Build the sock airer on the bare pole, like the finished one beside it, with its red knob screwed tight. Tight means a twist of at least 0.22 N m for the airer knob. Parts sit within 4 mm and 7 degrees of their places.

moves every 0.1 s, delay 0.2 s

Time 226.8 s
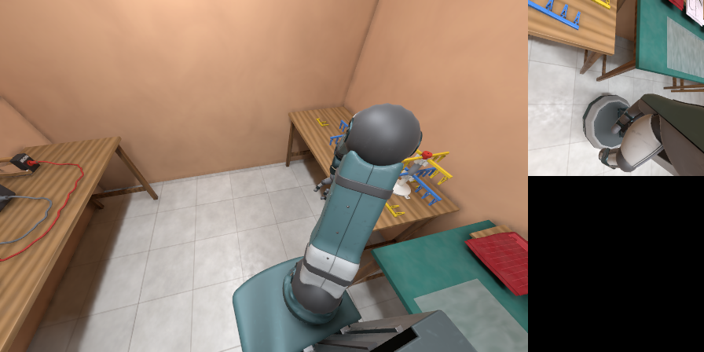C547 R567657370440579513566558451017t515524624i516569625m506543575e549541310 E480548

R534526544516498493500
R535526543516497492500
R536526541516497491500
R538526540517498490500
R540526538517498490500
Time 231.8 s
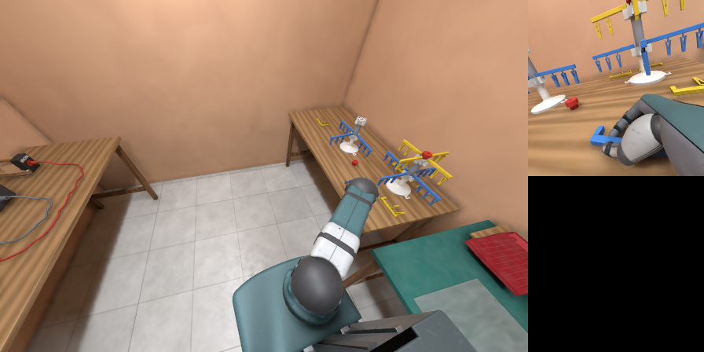C547 R641717430493554584600500508002t515534624i516557625m506544570e586619342 E480548

R500499500m500500497
R500492500
R499483501t502513496i502488496m500500497
R495475503499499500500t501508497i501493498m500500497
R487473507497497501500t501507498i501495498
R472478514493494501500t501506498i501494498m500501498
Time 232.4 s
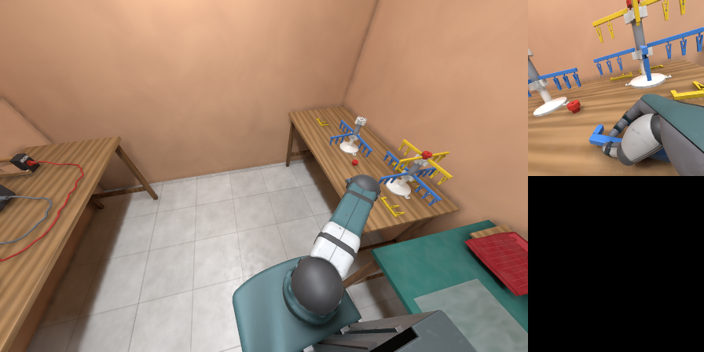C547 R640713430493554584600500508002t515534624i516558625m506544565e586616342 E480548

R457486519490490501500
R446489521488488501500
R440488520486487502500t501507498i501493498
R437487516486486501500t501509497i501491497
R436487512486485501500t501511497i502489497
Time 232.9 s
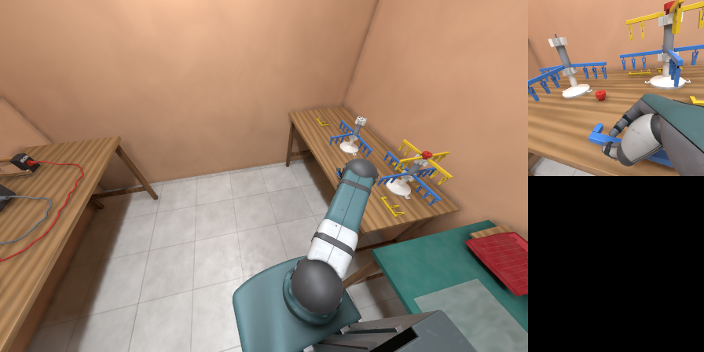C547 R620704438480566572597504523003t516534624i516559625m506545563e578601346 E480548

R435487508486485501500t501512497i502487496
R435486503486485500500t501513496i502486495
R435485498486485500500t502515495i503484494
R435484495486484500500
R436484491486484499500
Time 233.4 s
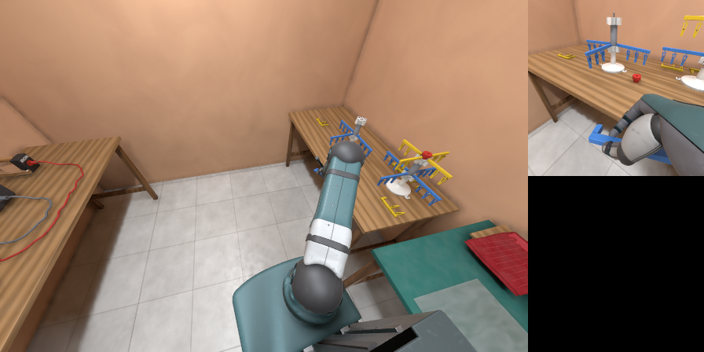C547 R586697440464582545588514546002t516534624i516558625m506545563e563586348 E480548

R437484486486484499500
R438483481486484499500
R440482478487484499500
R442481475487484499500
R443481471487484499500
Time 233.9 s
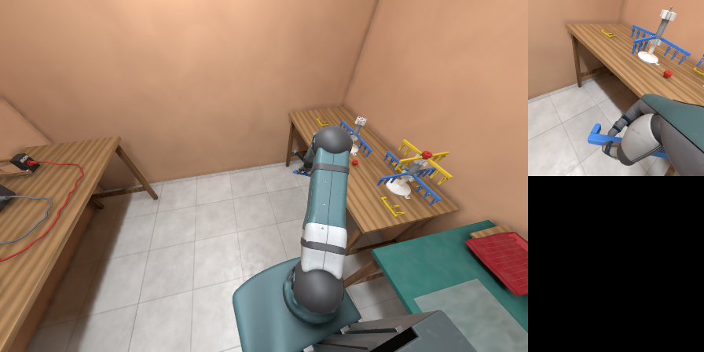C547 R553689431457589511572526565002t516535624i518558626m506545563e548572345 E480548

R446480467487484499500
R449480464487483498500
R451479461486483498500
R454478459486483498500
R457477456487483498500
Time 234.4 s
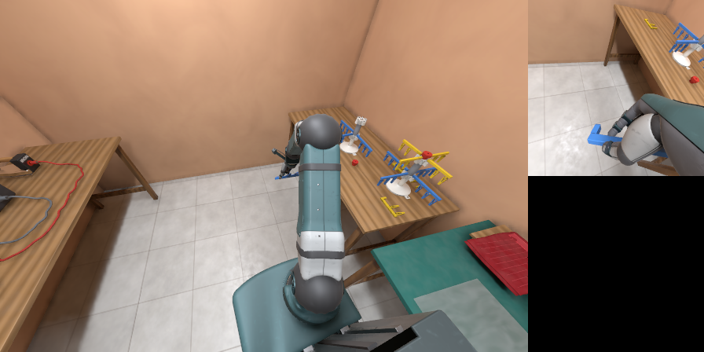C547 R525679413461590478551541576002t516535624i518558626m506545563e535560338 E480548

R460477453487483498500
R464476451487483498500t504515495
R468476450487483497500
R472475448487482497500
R475474447486482497500
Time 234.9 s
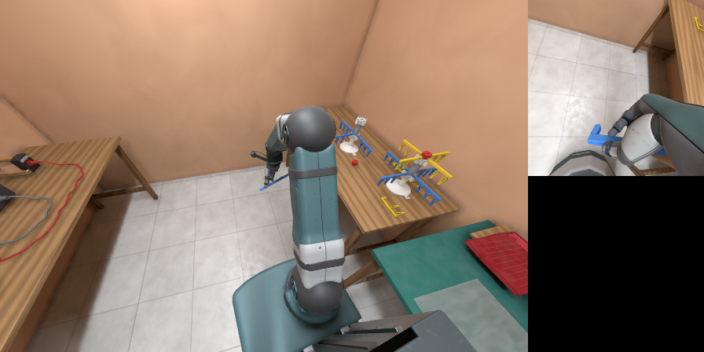C547 R505666386477582448529557577002t516535624i518558626m506545563e525550326 E480548

R480473446486483497500
R484473446487483497500
R489473446487483497500
R492474448487483497500
R496476454488485497500
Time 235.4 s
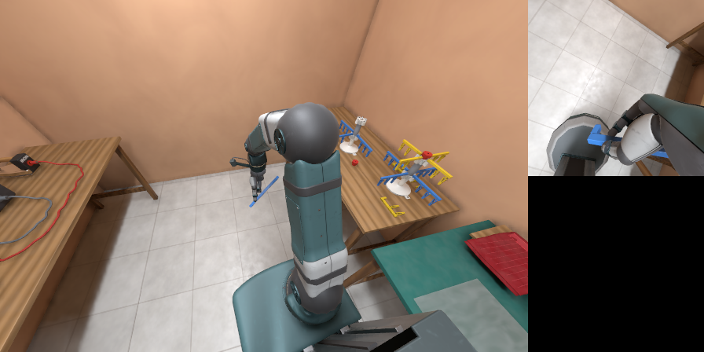C547 R494651356502568427509573568002t517535624i518558626m506545563e520541311 E480548

R500479462489488497500
R502484471491491498500
R502488479494493498500
R502494489497496499500
Rt503510497i500489496
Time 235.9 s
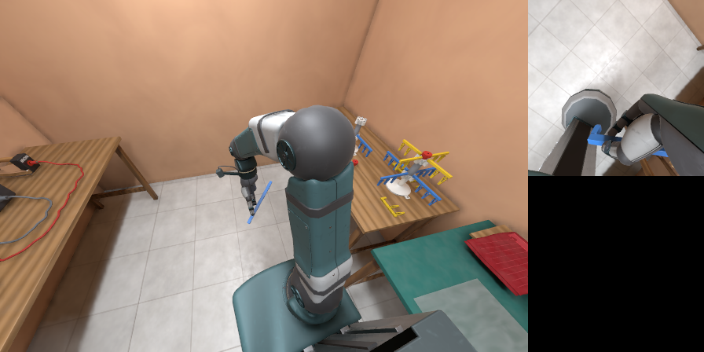C547 R493640334523554419499584555002t517535624i518558626m506545563e521537299 E480548

R501500502499500500500t502505499i499494498
hold
R500500500
hold
hold
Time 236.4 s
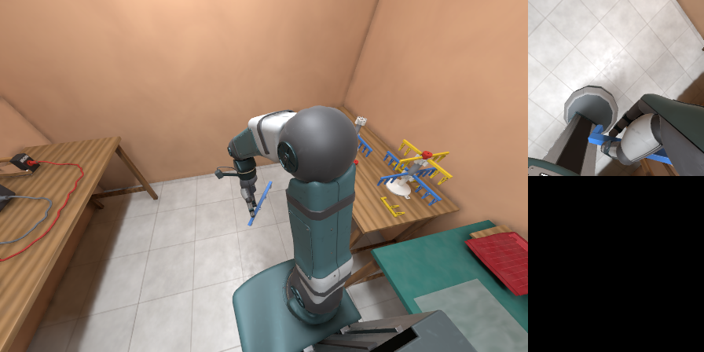C547 R494639333526551418498585553003t517534624i516558625m506545563e521536297 E480548

hold
R500500499
hold
hold
hold
B501500498
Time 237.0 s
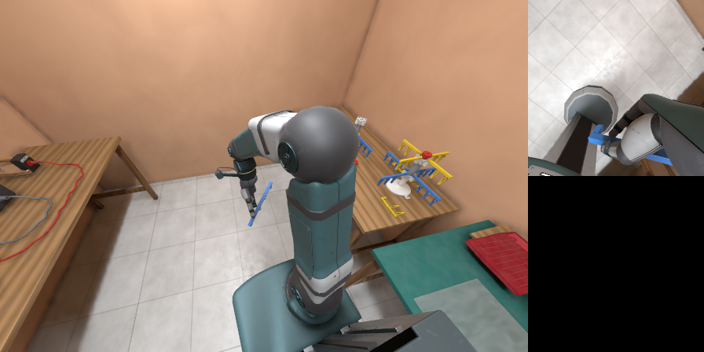C547 R494639332526551418498585553003t517534624i516558625m506545563e521536297 E480548

B505500495
B510500491
B516500486
Rt501507498 B522500481
B528499477
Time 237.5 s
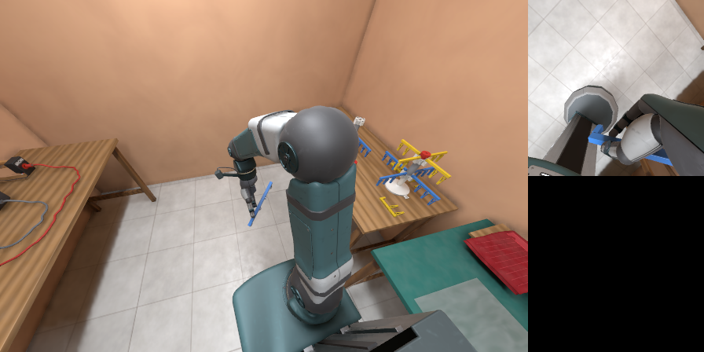C547 R494639332525552418498585553003t517534624i516558625m506545563e521536297 E480548

B532499472
B537499469
B542499465
R500500501 B547498461
B551498456
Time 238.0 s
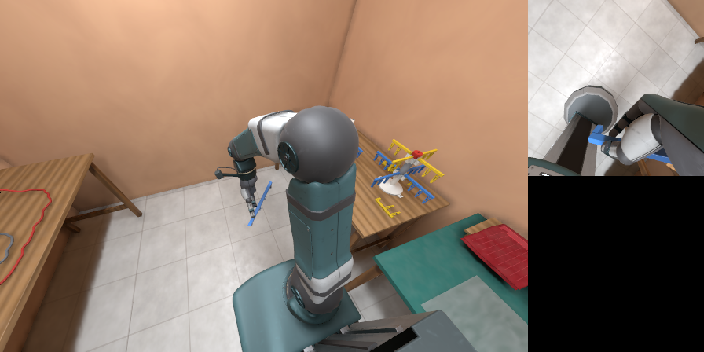C547 R494639332525552418498585553003t517534624i516559625m506545563e521536295 E480548

Rt500506498 B554498454
B558497451
B562497448
B565497446
B567496444
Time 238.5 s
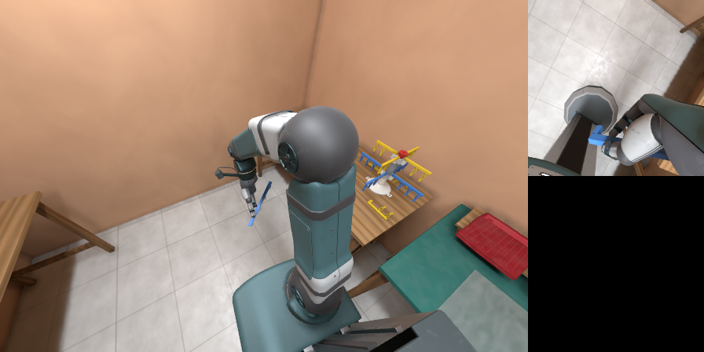C547 R494639333525552418498585553003t516534624i516559626m506545563e521536294 E480548

R501500500 B569496441
B572496441
B573496440
B574495438
B575495437
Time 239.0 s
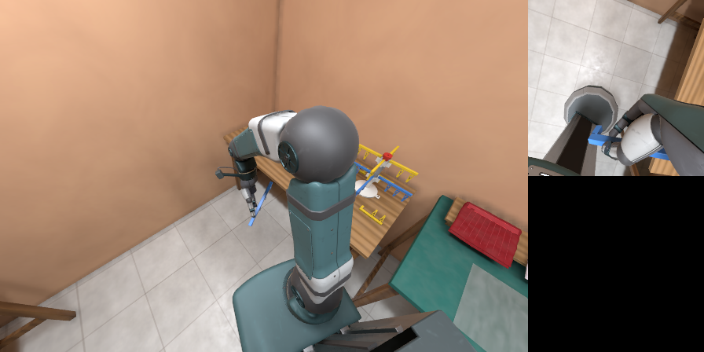C547 R494639333525551418498585553003t516534624i516559626m506545563e522536293 E480548

B576495438
B575496439
B574495439
B572495439
B571496441
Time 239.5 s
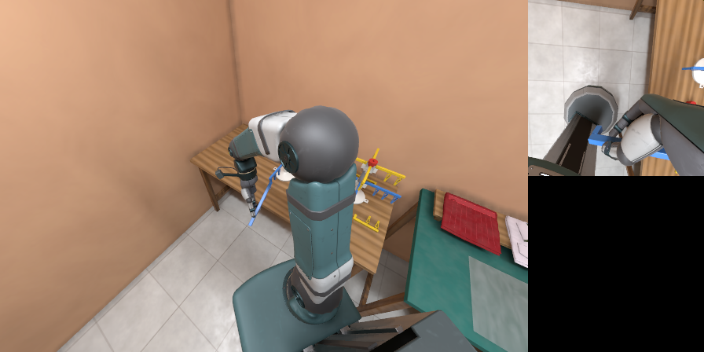C547 R494639332525551418498585553003t516534624i516559626m506545563e522536293 E480548

B570496444
B568496443
B565496445
B561496449
B558497452
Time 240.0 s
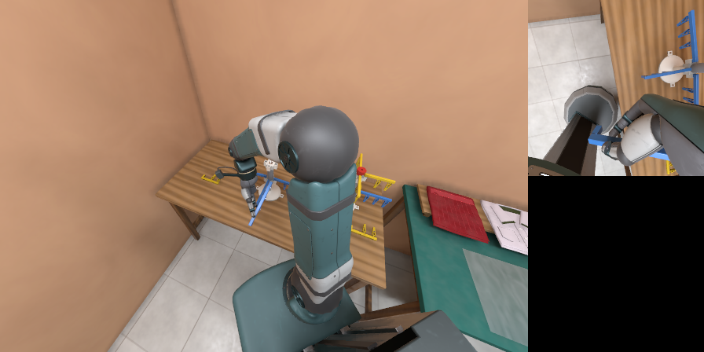C547 R494639332525551418498585553003t516534624i516559626m506545563e522536293 E480548

B555497457
B551497459
B546498462
B541498468
B537498472
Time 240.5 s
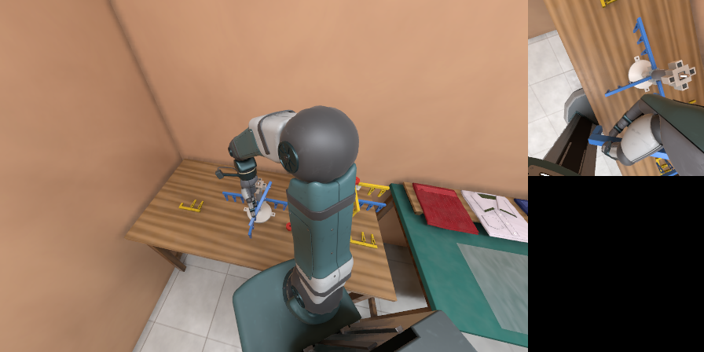C547 R494639332525551418498585553003t516534624i516559626m506545563e522536294 E480548

B532499476
R499500500 B527499482
B521499485
Rt500507498i501492497 B516499489
Rt500506498i501493497 B511499493
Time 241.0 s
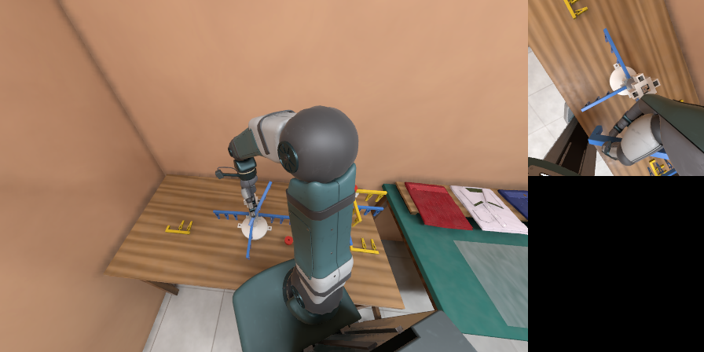C547 R494639332525551418498585553003t516534624i516559626m506545563e521536296 E480548

Ri501493498
B503499493
R500499498 B507499480
Rt502506499 B514499463
R500501503 B520499451
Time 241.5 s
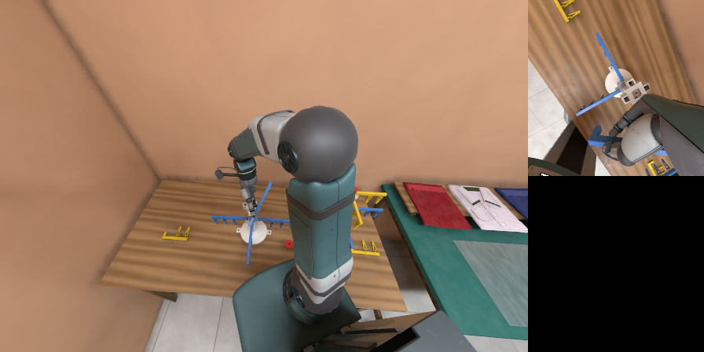C547 R494639333526552418498585553003t515534624i516559626m506545563e521536298 E480548

B524498443
R501500501 B526498438
B527498437
B526498439
B523498445
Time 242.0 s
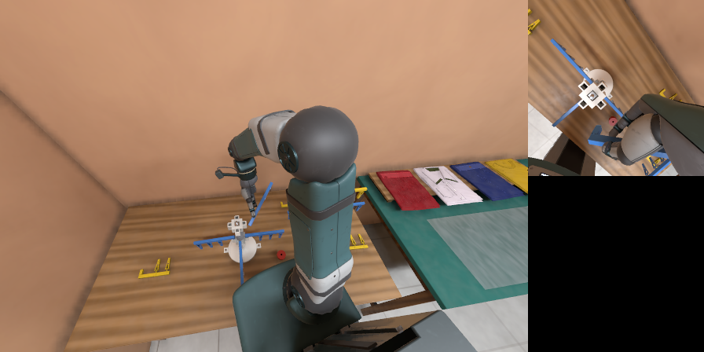C547 R494639333525551418498585553003t515534624i516559626m506545563e521536296 E480548

B519499455
B513499468
R499499498 B507499483
hold
hold
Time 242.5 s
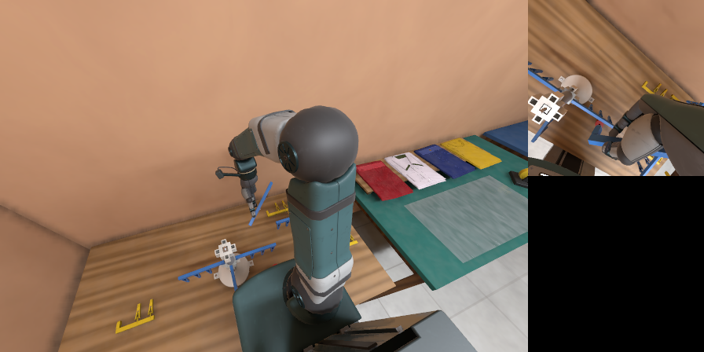C547 R494639332525551418498585553003t515534624i516559626m506545563e521536297 E480548

R499500499
hold
hold
hold
hold
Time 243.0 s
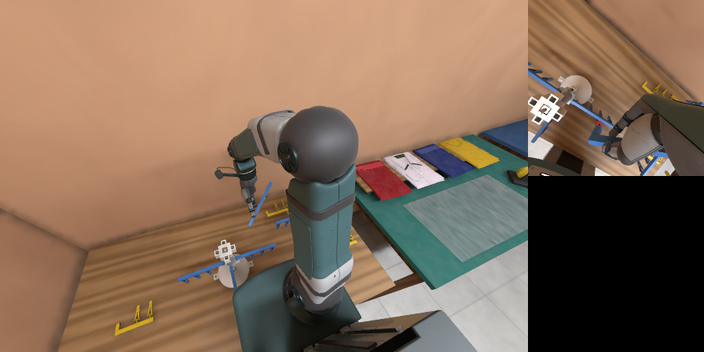C547 R494639332526551418498585553003t515534624i516559626m506545563e521536297 E480548

hold
hold
R515497507506506503500 B500500500
R531495515512512507500
R545492518518517508500t502507498i501492497
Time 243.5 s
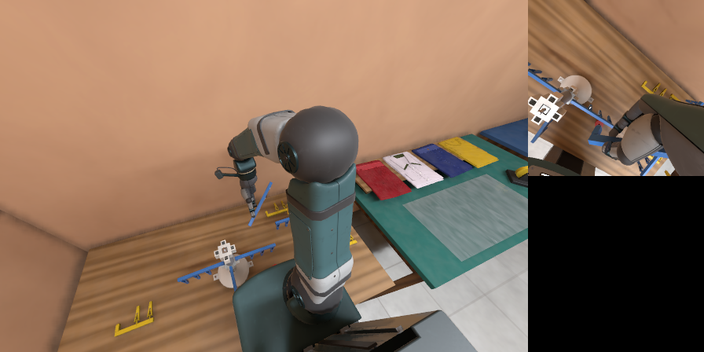C547 R494639333525552418498584554003t515534624i516559626m506545563e521536297 E480548

R550491518521518508500t502508497i502490496
R543494518519514506500t502510497i502489496
R527499519513507503500t502512496i502488496
R492508517499492500500t502514495i502486495
R459518512485479497500t502515495i502485494
